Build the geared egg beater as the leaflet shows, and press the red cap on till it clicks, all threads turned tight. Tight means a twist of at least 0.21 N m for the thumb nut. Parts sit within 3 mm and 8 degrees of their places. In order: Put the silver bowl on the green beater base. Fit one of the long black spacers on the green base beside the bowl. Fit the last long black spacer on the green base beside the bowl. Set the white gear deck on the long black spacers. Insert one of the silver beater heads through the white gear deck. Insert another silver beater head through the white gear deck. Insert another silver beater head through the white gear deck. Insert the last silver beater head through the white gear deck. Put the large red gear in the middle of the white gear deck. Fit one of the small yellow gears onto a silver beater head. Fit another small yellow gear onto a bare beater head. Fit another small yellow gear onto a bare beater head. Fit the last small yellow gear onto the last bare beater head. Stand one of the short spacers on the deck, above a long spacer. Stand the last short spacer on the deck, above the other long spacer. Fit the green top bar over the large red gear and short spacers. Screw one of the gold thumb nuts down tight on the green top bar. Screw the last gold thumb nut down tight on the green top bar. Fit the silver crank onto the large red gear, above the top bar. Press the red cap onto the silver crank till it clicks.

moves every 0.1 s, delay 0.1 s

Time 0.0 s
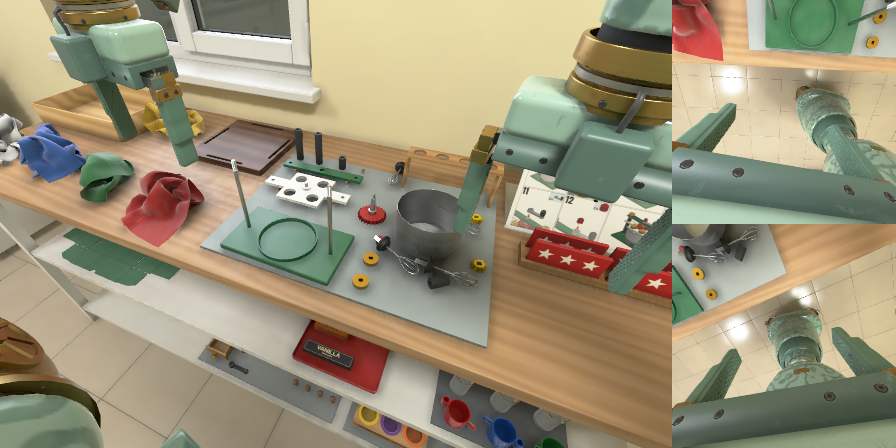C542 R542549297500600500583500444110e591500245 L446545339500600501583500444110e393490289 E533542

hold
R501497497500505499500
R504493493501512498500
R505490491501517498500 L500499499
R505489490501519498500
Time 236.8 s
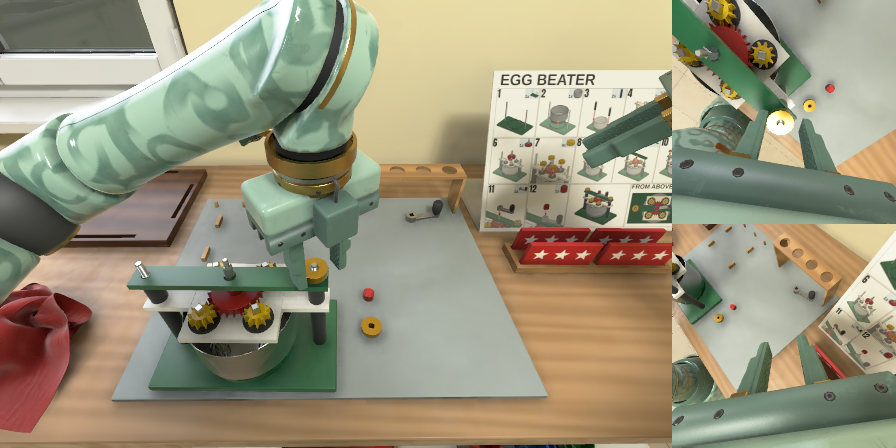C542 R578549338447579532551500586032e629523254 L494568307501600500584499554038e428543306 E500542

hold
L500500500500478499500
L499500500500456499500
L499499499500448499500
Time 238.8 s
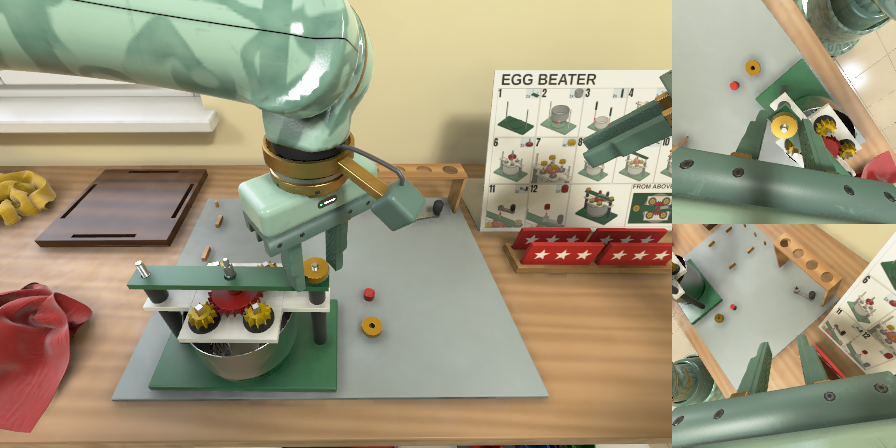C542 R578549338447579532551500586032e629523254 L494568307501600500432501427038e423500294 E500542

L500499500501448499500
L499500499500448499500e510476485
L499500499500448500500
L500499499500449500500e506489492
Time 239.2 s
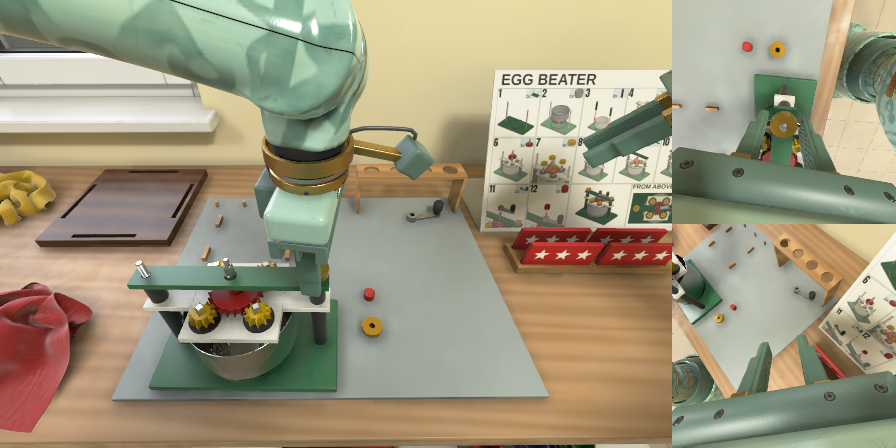C542 R578549338447579532551500586032e629523254 L494568307502600501503501400038e427490288 E500542

L500499500501448499500e501498498
L499500500501448499500e499500500
L499499499500448499500e499501501
L500499499500448499500e500500500
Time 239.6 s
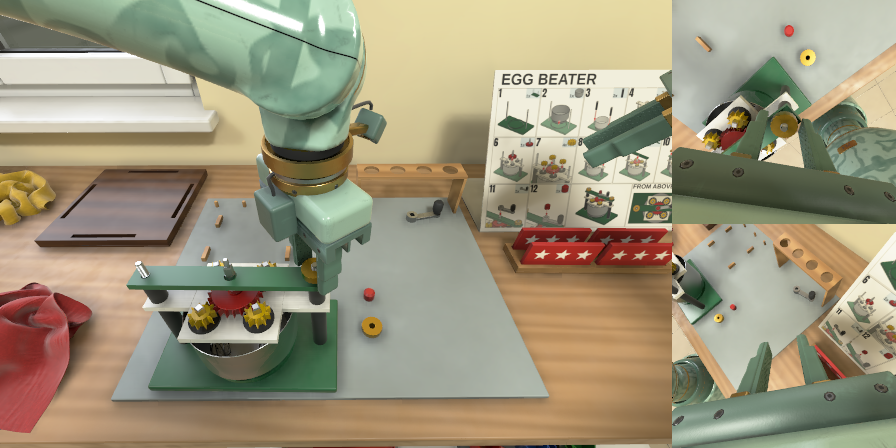C542 R578549338447579532551500586032e629523254 L494568307502600501573499432038e427490287 E500542

L500500500501451500500e501499499
L500500500501470500500
L500499499500490500500
hold
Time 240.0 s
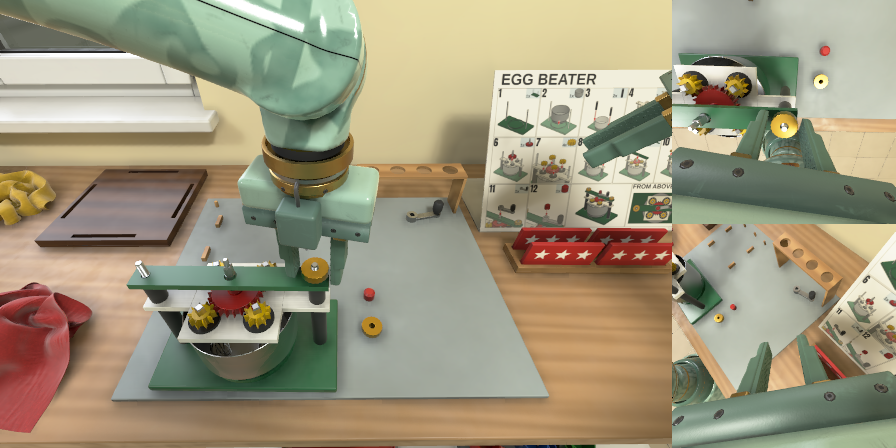C542 R578549338447579532551500586032e629523254 L494568307502600501598499481038e428489287 E500542

L500499499500500500480
hold
hold
hold
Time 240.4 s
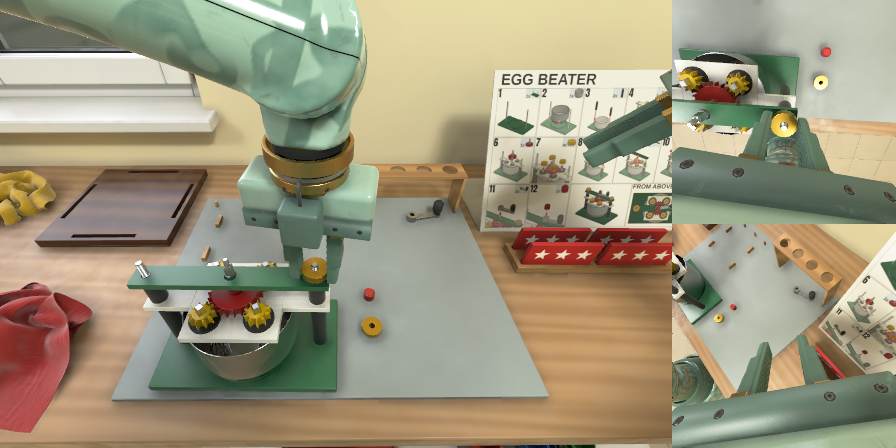C542 R578549338447579532551500586032e629523254 L494567307501600501598499482029e428489287 E500542

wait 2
L500500500500523500500
L500500500500546500500
L501500500499555500500
L501500499499555501500
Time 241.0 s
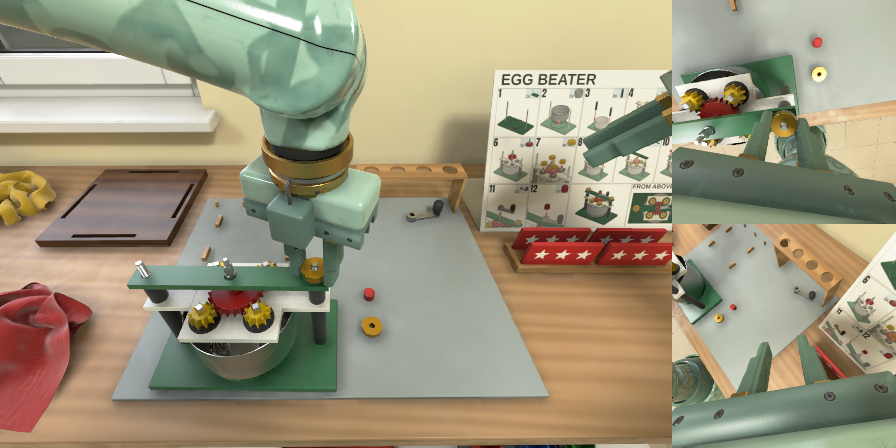C542 R578549338447579532551500586032e629523254 L494567307502600501581499442029e425496292 E500542

L501500499500555500500
L502499499500555500500
L502499499500555500500
L502499499499555500500
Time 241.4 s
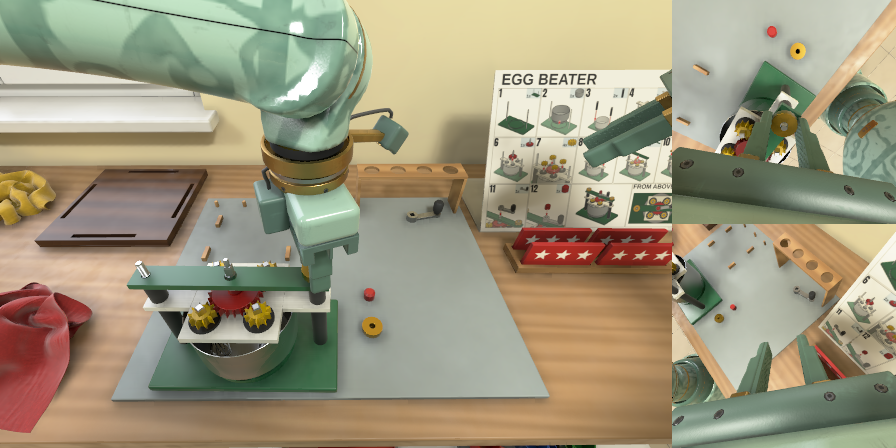C542 R578548338447579532551500586032e629523254 L494568307501600501513501401029e422507297 E500542

L502499499499555500500
L503499499500556500500
L503499499500556500500
L503499499500555501500
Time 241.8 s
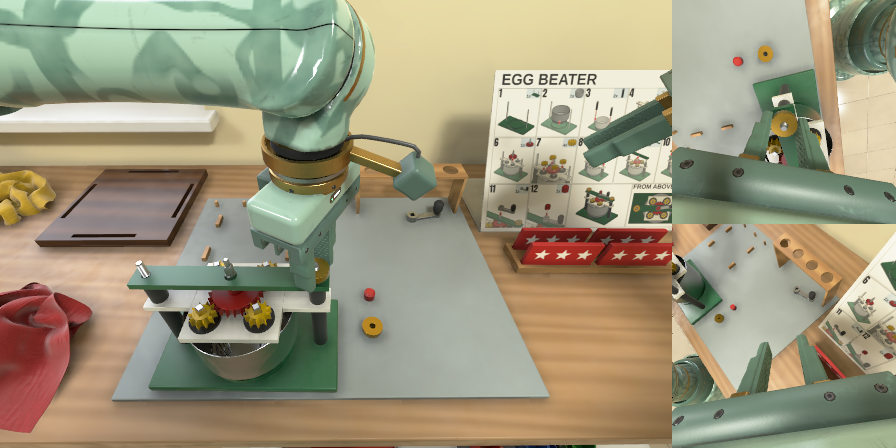C542 R578548338447579532551500586032e629523254 L494568307502600501436502424029e422517301 E500542

L503499499500555501500
L503499499499555500500
L503499499499555500500e505526506
L503499499500555500500
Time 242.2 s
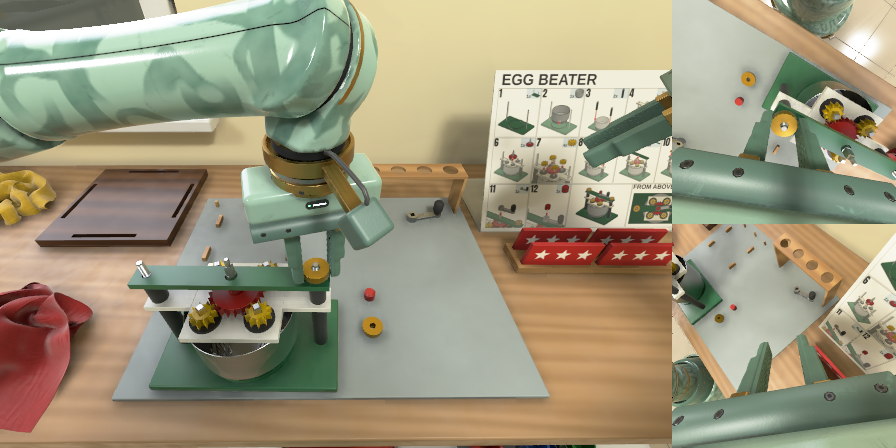C542 R578548338447579532551500586032e629523254 L493568307501600500400501495029e423527304 E500542

L503498499501555500500
L503498499501555500500e507516503
L503498499500555501500e503506501
L503498499500555501500e501500500
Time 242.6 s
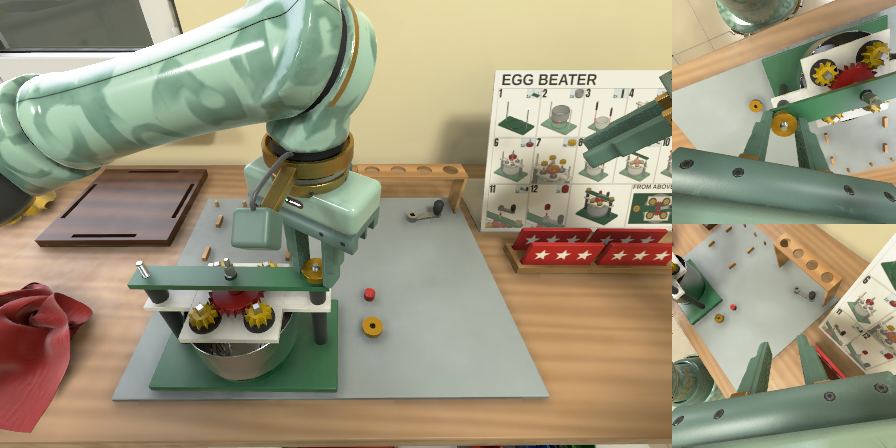C542 R578548338447579532551500586032e629523254 L494568307502600500428501569029e425534305 E500542

L503498499500556501500e500497500
L503498499500555501500e500497500
L503498499500555500500e502504501
L503498499500553500500
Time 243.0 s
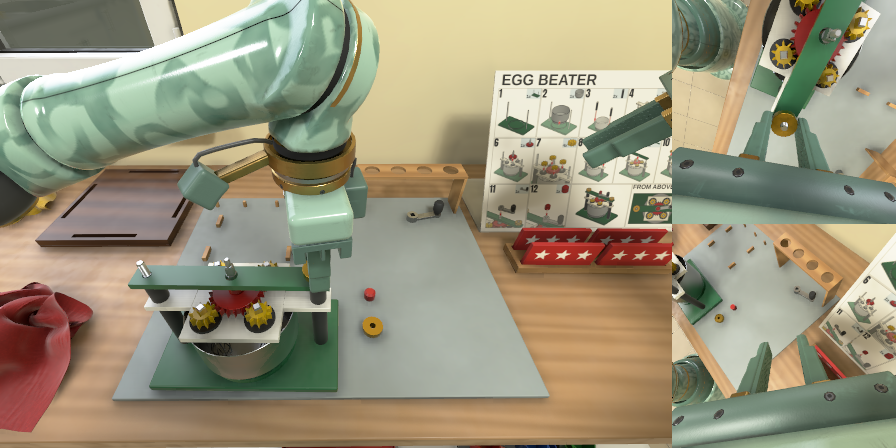C542 R578549338447579532551500586032e629523254 L494568307501600500502500600028e425534305 E500542

L503498500501544500500
L503498500501534500500
L503498500501530500500
L503498500500528500500
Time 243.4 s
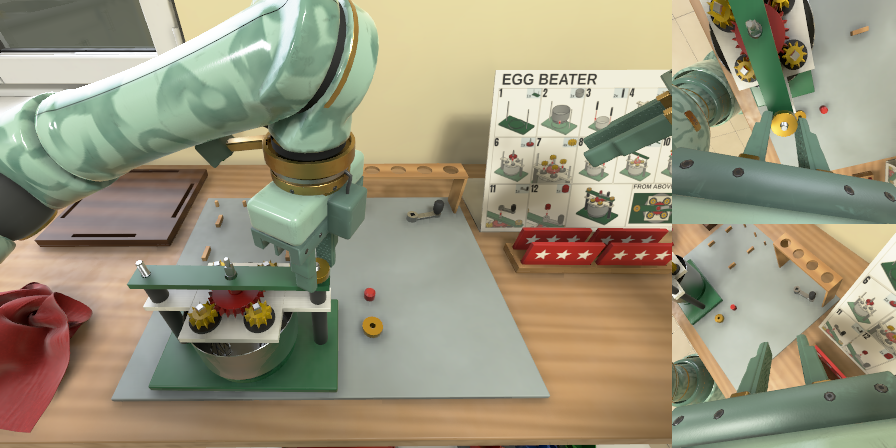C542 R578548338447579532551500586032e629523254 L494568306501600500558499581029e427539306 E500542

L502498501500518500500
hold
hold
L502498502502509499500
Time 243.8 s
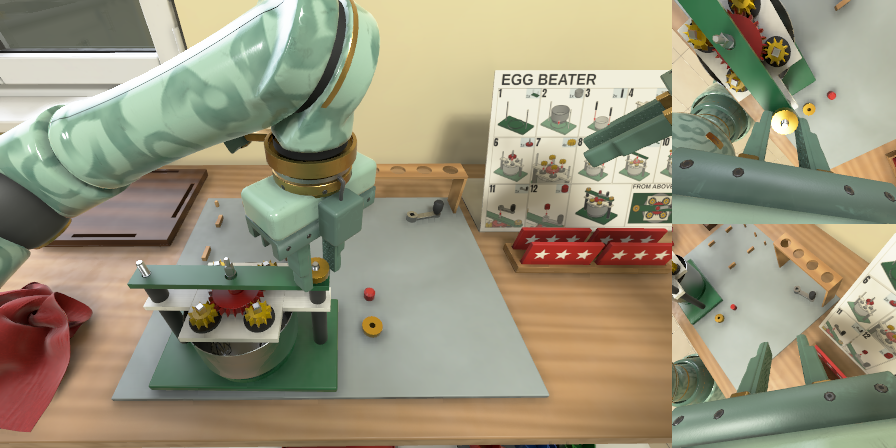C542 R578548338447579532551500586032e629523254 L494568306501600499574500567029e427541306 E500542

L502498503502516499500
L502498503501513500500
hold
hold
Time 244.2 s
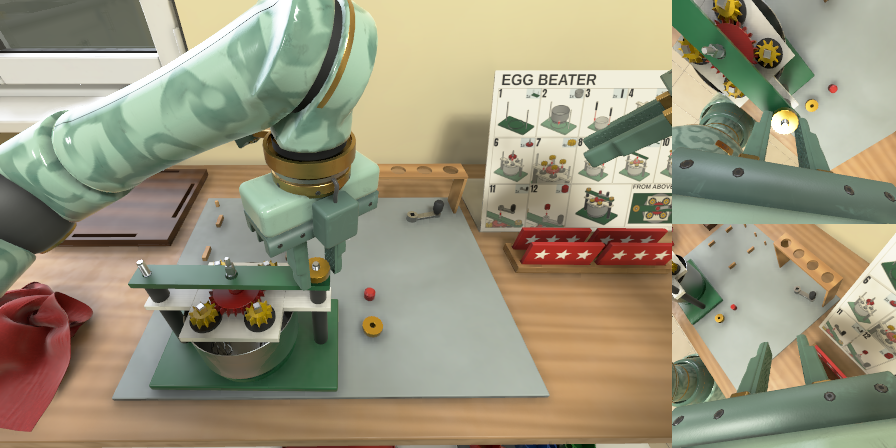C542 R578548338447579532551500586032e629523254 L494568306501600499583499555029e428542306 E500542

hold
L502498503502501499514
hold
hold
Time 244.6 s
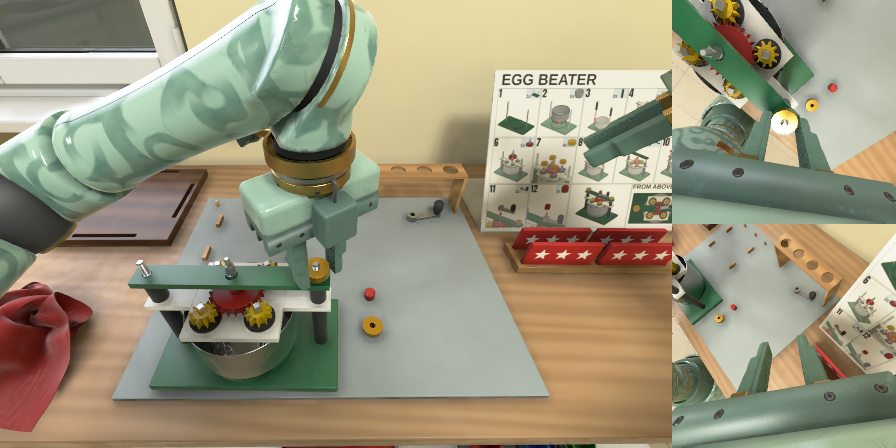C542 R578548338447579532551500586032e629523254 L494567307502600500584498555042e428542306 E500542

L501500499500500500500
L500493498
L499480499
L499477500500489500500
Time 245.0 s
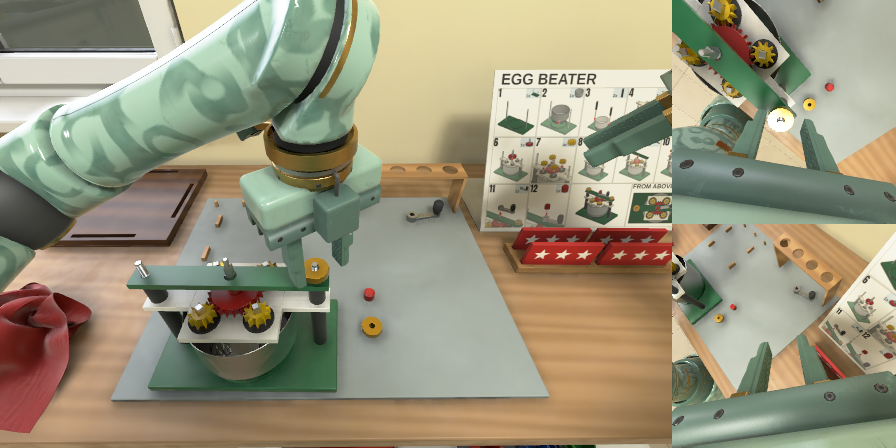C542 R578548338447579532551500586032e629523254 L494563307502600500584498555042e428538306 E500542

L499488499500468500500e497480498
L499497499500453499500
L499500500500449499500
L499500500500448499500
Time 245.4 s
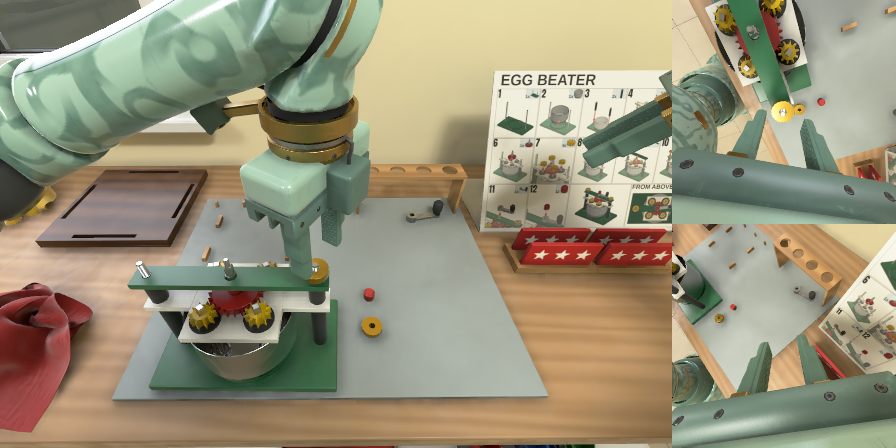C542 R578549338447579532551500586032e629523254 L494561307501600500537499593042e426530305 E500542

L500499499500448499500
L500499499500449499500
L499499499500449499500
L499500499500448499500
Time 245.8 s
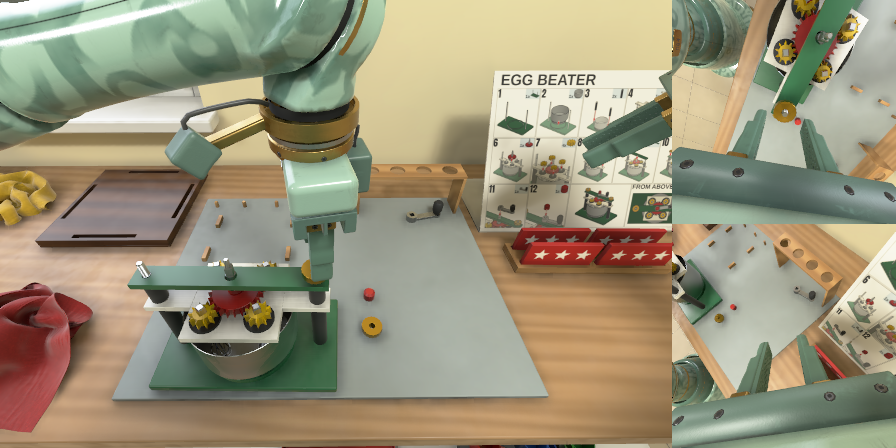C542 R578549338447579532551500586032e629523254 L494561307501600500461500592042e423519302 E500542

L499499499500448499500
L499499500501449499500
L499499500501449499500
L500499499500460499500
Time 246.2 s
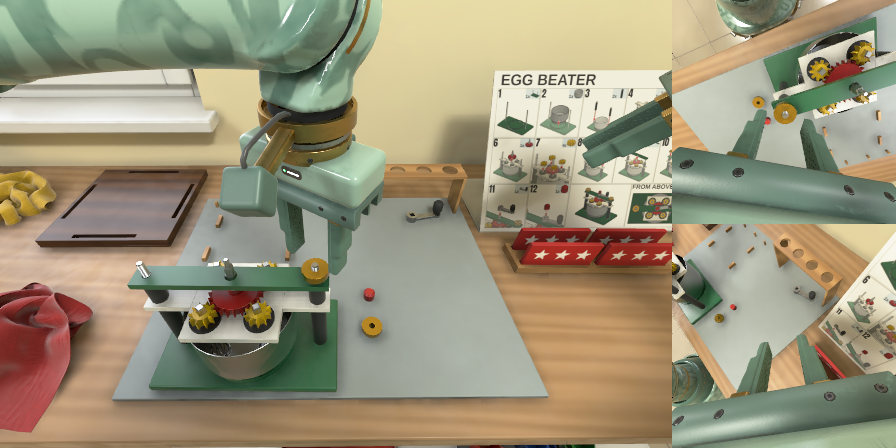C542 R578549338447579532551500586032e629523254 L494561307502600501408501538042e422509298 E500542

L500499499500481500500
L500500499500496500500
hold
hold
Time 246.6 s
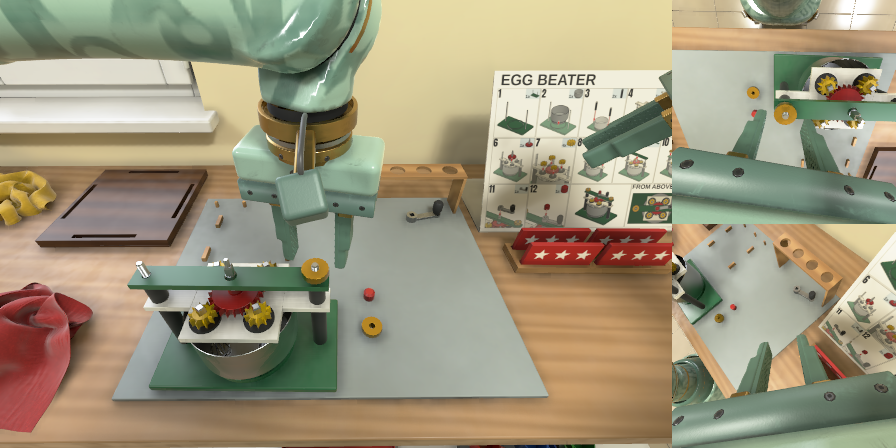C542 R578549338447579532551500586032e629523254 L494561307502600501402502522042e422507297 E500542

L509499513502506505510
L518499527504511511500
L524499533505513513500
L524498532505514513500
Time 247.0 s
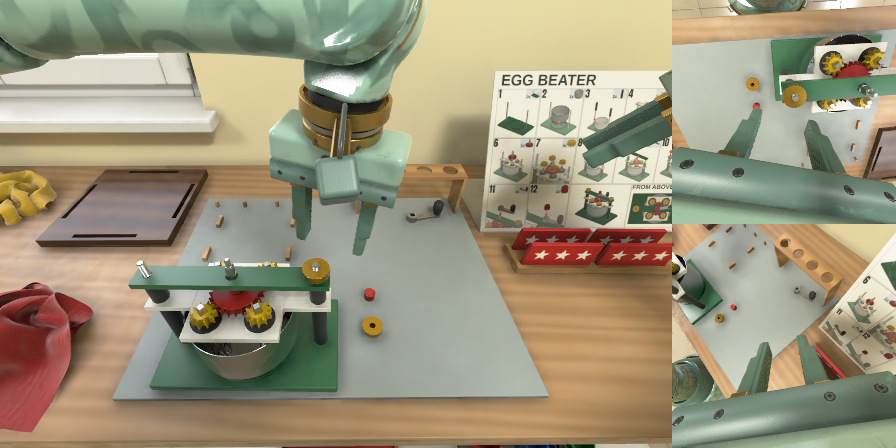C542 R578549338447579532552500586032e629523254 L500561316490599506407488534052e436507299 E500542

L523498531505515512500
L523499529506515510500
L526499523504516507500
L526501513502517503500
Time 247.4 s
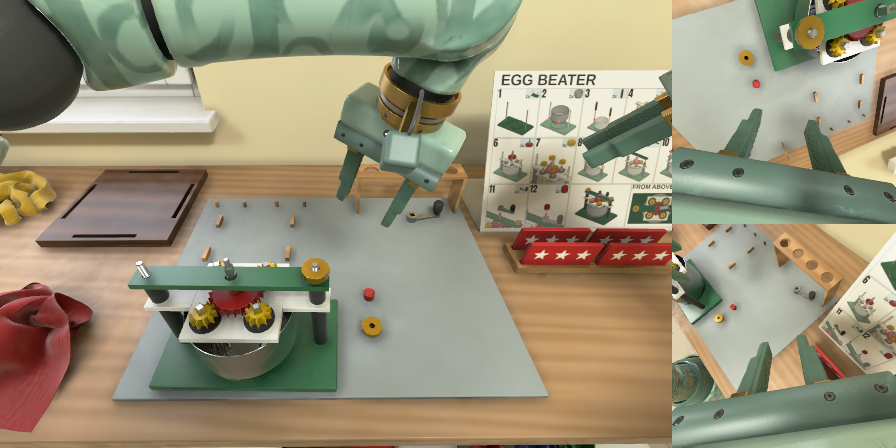C542 R578549338447579532552500586032e629523254 L511560328478596515419473552052e455510298 E500542

L520511498498517498500
L512523485494516494500
L503535480492515493500
L498545478492514493500
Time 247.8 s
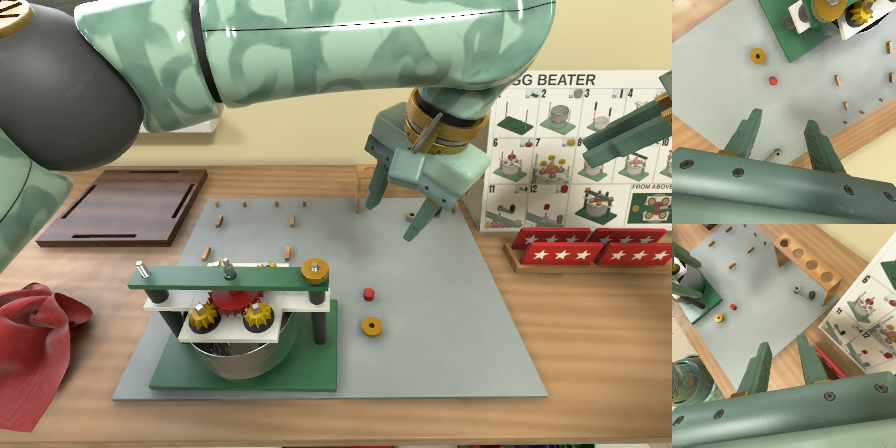C542 R578549338447579532551500586032e629523254 L517570324487598513433482572052e454520302 E500542

L495549478492513494500
L493549478493513495500
L492549478493513495500
L493546480493512495500
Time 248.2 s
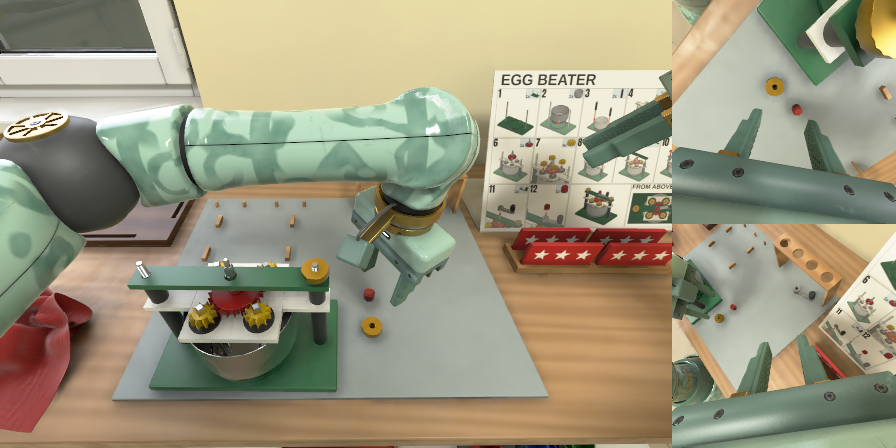C542 R578549338447579532551500586032e629523254 L514592315497600504447495585052e444540306 E500542

L496528488495507497500
L498509495
hold
hold
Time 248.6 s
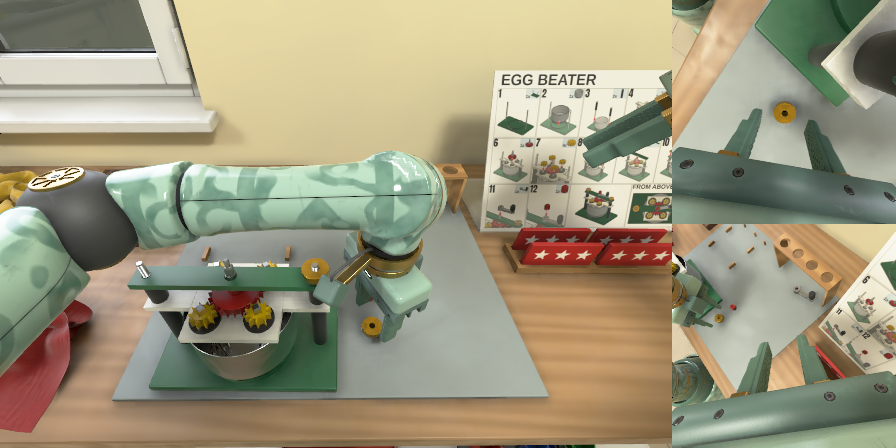C542 R578549338447579532551500586032e629523254 L513599312500600500453500588052e441547306 E500542

hold
Le500490501
Le500478501
Le500473501
L499499500e501475500
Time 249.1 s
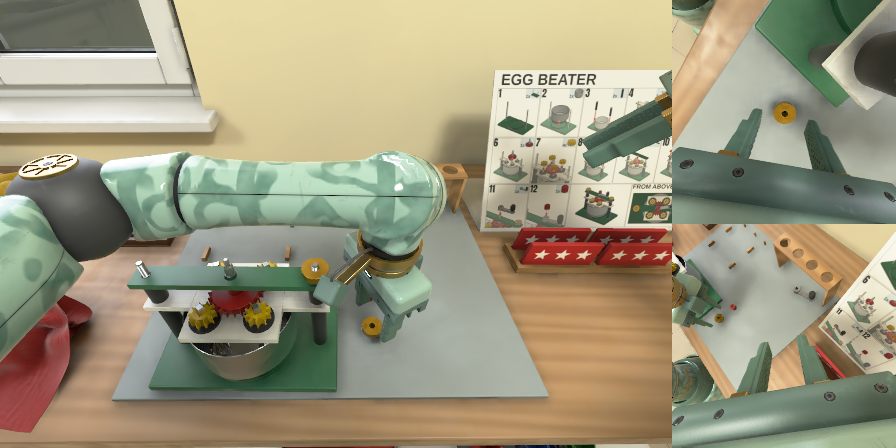C542 R578549338447579532551500586032e629523254 L513599312500600500453500588052e441539306 E500542

Le501484499
hold
hold
hold
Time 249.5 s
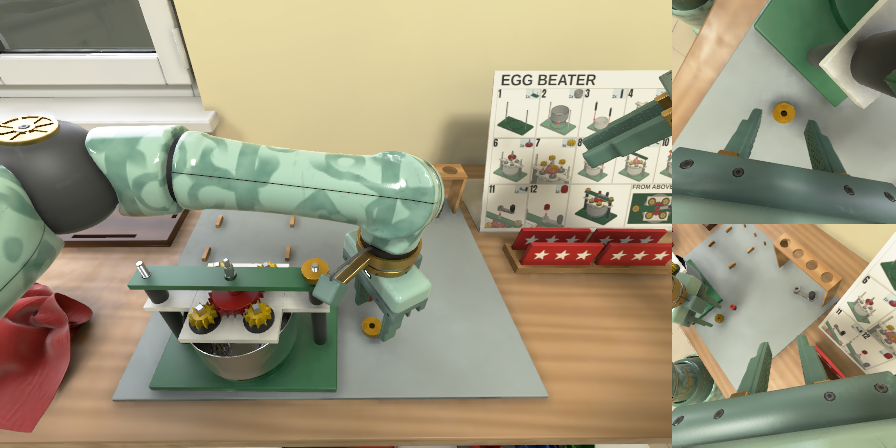C542 R578549338447579532551500586032e629523254 L513599312500600500453500588052e442535306 E500542

hold
L499508499
L498516499500499500500
L499517500
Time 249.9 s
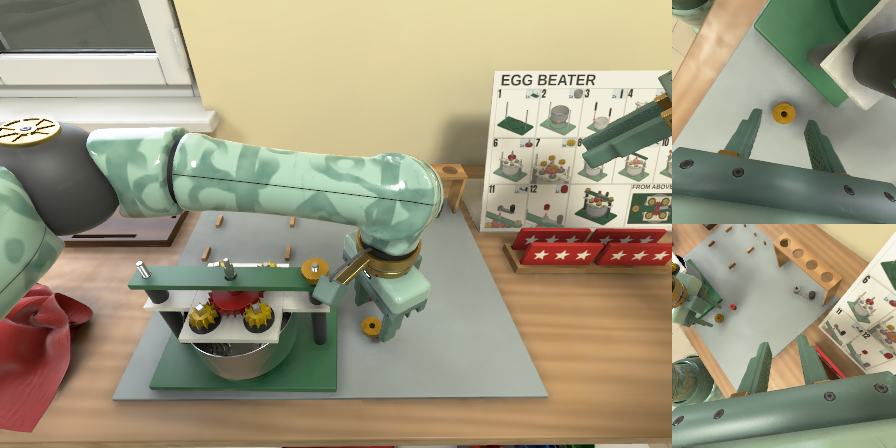C542 R578549338447579532551500586032e629523254 L512602312500600500453500588052e441538306 E500542

L500513500
L500508499
L500505499
L500503499
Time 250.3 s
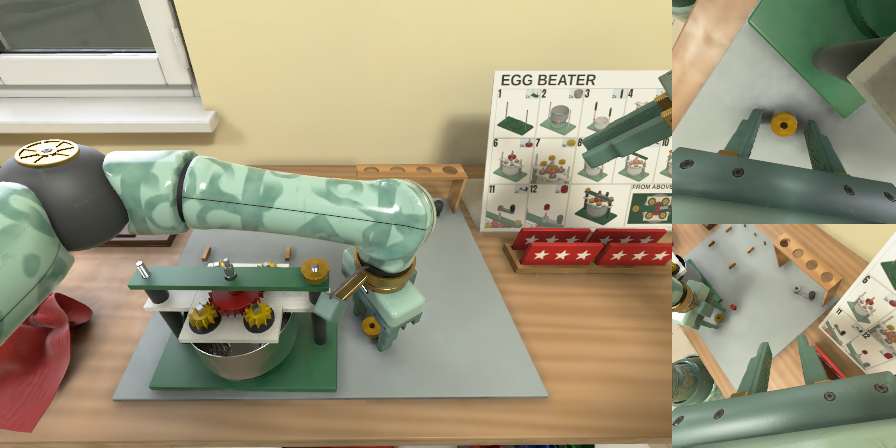C542 R578549338447579532551500586032e629523254 L512607312500600500452500588052e442541306 E500542

hold
hold
L499500500500500500460
L499500500500500500460
